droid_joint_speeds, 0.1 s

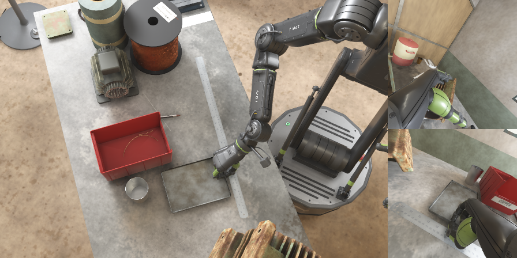R joints -10 35 -19 96 -13 -48 91, 415 -351 2, 27 14 -95, 70 -71 9, 0, tips 19 40 107, 19 54 108, 7 45 63, -10 43 56, -22 42 51. L joints 72 21 -58 141 20 -96 139, 407 -48 551, 40 -86 -31, -91 -41 -4, 96, tips 15 12 123, 21 -106 124, 4 -106 125, -13 -107 122, -28 -104 102. Torso joints 454. Camera 784 -346 1355, -33 -12 -94, -44 90 4

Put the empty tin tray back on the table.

[-0.01, 0.01, 0.01, -0.03, 0.00, 0.04, 0.00, 1.00, 0.000, 0.000, 0.000, 0.000, 0.000, 0.000, 0.000, 0.000, 0.000, 0.000, 0.000, 0.000, 0.000, 0.000, 0.000, 0.00, 0.00, 0.00, 0.00, 0.00, 0.00, 0.00, 0.00, 0.000, 0.000, 0.000, 0.000, 0.000, 0.000, 0.000, 0.000, 0.000, 0.000, 0.000, 0.000, 0.000, 0.000, 0.000, 0.000]
